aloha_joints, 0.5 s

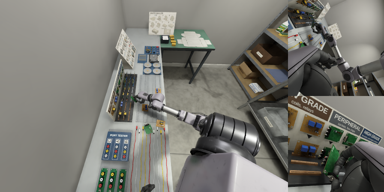R joints -14 30 101 34 -23 9, 483 -392 49, 42 22 -88, 91 -9 41, 2, tips 15 34 108, 22 56 110, 5 45 63, -12 43 56, -28 40 51. L joints -52 23 141 109 -74 12, 65 53 235, -60 -77 22, -75 64 19, 96, tips 15 12 123, 26 -105 124, 5 -106 125, -16 -106 122, -40 -102 103. Torso joints 563. Base. Head -57 57. Camera 198 -59 805, 29 -46 -84, -84 -54 0
[-0.901, 0.405, 2.453, 1.898, -1.297, 0.210, 1.00, 0.015, 0.012, 0.123, 0.026, -0.105, 0.124, 0.005, -0.106, 0.125, -0.016, -0.106, 0.122, -0.040, -0.102, 0.103, -0.248, 0.519, 1.767, 0.600, -0.402, 0.160, 0.02, 0.015, 0.034, 0.108, 0.022, 0.056, 0.110, 0.005, 0.045, 0.063, -0.012, 0.043, 0.056, -0.028, 0.040, 0.051, 0.563, 0.000, 0.000, 0.000, -0.999, 0.999]

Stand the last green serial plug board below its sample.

[-0.900, 0.405, 2.452, 1.899, -1.298, 0.211, 1.00, 0.015, 0.012, 0.123, 0.026, -0.105, 0.124, 0.005, -0.106, 0.125, -0.016, -0.106, 0.122, -0.040, -0.102, 0.103, -0.026, 0.489, 1.489, 0.364, -0.415, 1.071, 0.00, 0.016, 0.042, 0.105, 0.021, 0.049, 0.105, 0.005, 0.045, 0.064, -0.012, 0.043, 0.056, -0.027, 0.040, 0.052, 0.563, 0.000, 0.000, 0.000, -0.999, 0.999]
